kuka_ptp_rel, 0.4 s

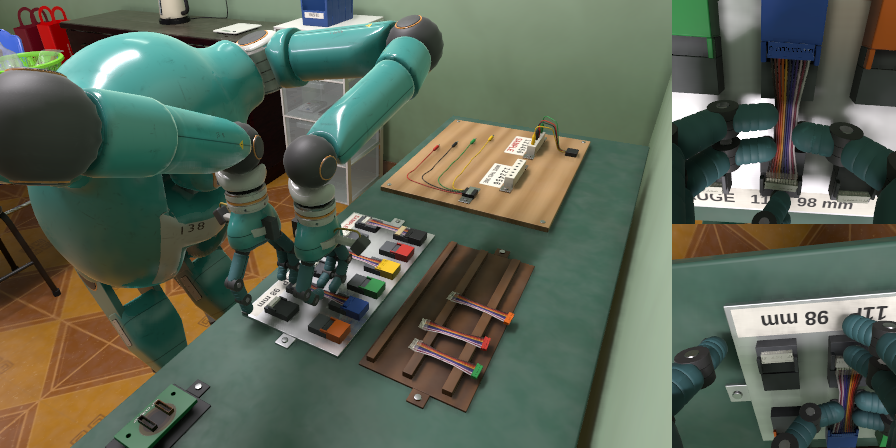R joints 133 50 -102 137 87 -68 22, 338 -66 28, 12 -3 -99, -2 100 -3, 78, tips 0 -47 146, 12 46 147, -12 49 147. L joints 124 38 -93 109 -85 73 10, 409 -12 12, 1 2 -100, 8 -100 -2, 8, tips 0 13 129, 12 -12 131, -12 -12 131. Torso joints 382. Base. Camera 804 -480 532, -52 67 -54, 81 59 -4

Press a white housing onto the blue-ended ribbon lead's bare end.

R: PTP_REL {A1 -0.22, A2 -0.04, A3 -0.10, A4 -0.51, A5 -0.08, A6 0.05, A7 -0.47}
R: GRIP(75.4)
R: SET_middle({middle_x 0.0, middle_y -3.3, middle_z 0.4})
L: PTP_REL {A1 -0.02, A2 -0.01, A3 0.00, A4 -0.06, A5 0.01, A6 0.00, A7 -0.06}
L: GRIP(0.0)
